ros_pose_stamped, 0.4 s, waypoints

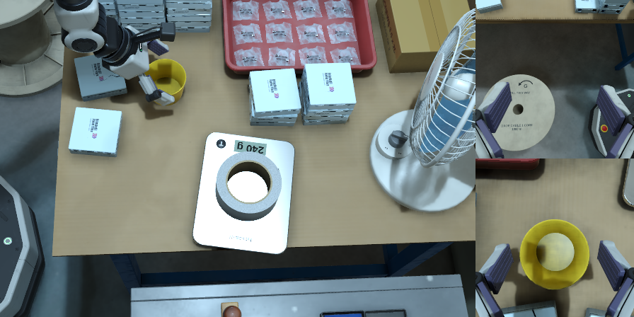R 582 -342 809, 43 -37 -82, -65 -76 0, 96. L 501 318 988, 49 -55 -68, -74 -67 0, 96. Camera 190 -777 1830, 33 21 -92, 67 -74 7
right_pose: {position: {x: 0.5822, y: -0.3420, z: 0.8091}, orientation: {x: 0.896, y: -0.328, z: 0.279, w: 0.104}}
right_gripper: {position: 0.0955}
left_pose: {position: {x: 0.5011, y: 0.3184, z: 0.9885}, orientation: {x: 0.836, y: -0.373, z: 0.367, w: 0.163}}
left_gripper: {position: 0.0960}

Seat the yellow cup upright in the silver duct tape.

right_pose: {position: {x: 0.5830, y: -0.3420, z: 0.8081}, orientation: {x: 0.898, y: -0.324, z: 0.281, w: 0.103}}
right_gripper: {position: 0.0885}
left_pose: {position: {x: 0.5008, y: 0.3187, z: 0.9885}, orientation: {x: 0.836, y: -0.373, z: 0.368, w: 0.163}}
